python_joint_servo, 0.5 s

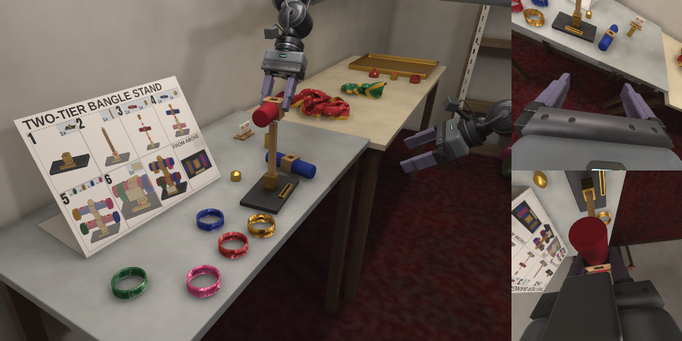R joints 65 23 -71 74 -53 -25 -96, 661 -36 243, 46 35 -81, -61 80 0, 44. L joints -10 46 -20 112 -37 -9 -139, 403 158 139, 45 -68 -58, -77 -62 15, 94. Torso joints 576. Base. Camera 1122 706 532, -43 -77 -47, -88 48 1
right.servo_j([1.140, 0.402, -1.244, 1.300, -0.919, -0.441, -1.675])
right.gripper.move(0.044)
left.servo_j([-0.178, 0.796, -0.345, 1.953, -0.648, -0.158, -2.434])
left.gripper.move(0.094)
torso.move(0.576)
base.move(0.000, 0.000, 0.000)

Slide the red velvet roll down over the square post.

right.servo_j([1.124, 0.399, -1.257, 1.284, -0.885, -0.438, -1.697])
right.gripper.move(0.034)
